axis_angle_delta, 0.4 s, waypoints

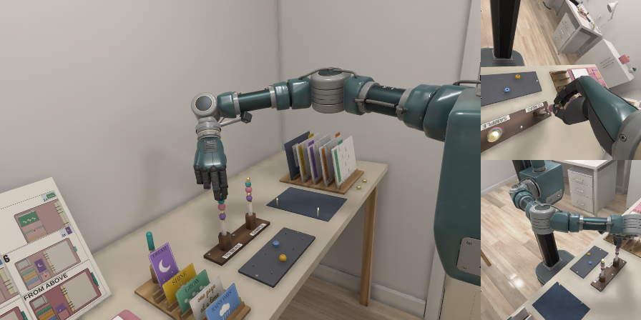R 573 -17 163, 1 -1 -100, -68 74 -1, 6, tips 16 36 124, 23 56 125, 6 58 126, -10 40 63, -21 39 57. Base. Camera 91 488 480, 60 -74 -32, -79 -61 -8

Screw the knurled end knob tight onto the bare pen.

position: -0.1 0.0 0.1; rotation: 0.02 -0.01 -1.00 50.0; gripper: 0.0; thumb: 0.0 1.4 -0.5; index: -0.1 -0.5 -0.2; middle: -0.1 -0.8 -0.3; ring: 0.0 0.0 -0.4; little: 0.0 0.0 -0.3
base: 0.0 0.0 0.0
